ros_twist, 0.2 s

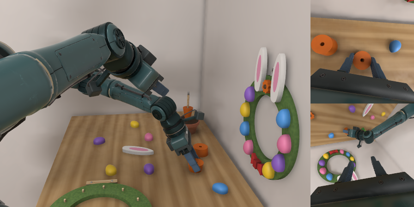R 470 -129 1133, 60 59 -54, -44 81 39, 51. L 641 -4 824, 46 -19 -87, -37 -93 1, 48. Base. Camera 290 -760 1317, 26 91 -33, 96 -28 0

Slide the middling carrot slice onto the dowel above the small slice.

right_twist: {linear: {x: 0.000, y: 0.000, z: 0.000}, angular: {x: 0.00, y: 0.00, z: 0.00}}
right_gripper: {position: 0.051}
left_twist: {linear: {x: 0.000, y: 0.000, z: 0.010}, angular: {x: 0.00, y: 0.00, z: 0.00}}
left_gripper: {position: 0.043}
cmd_vel: {linear: {x: 0.000, y: 0.000}, angular: {z: 0.00}}
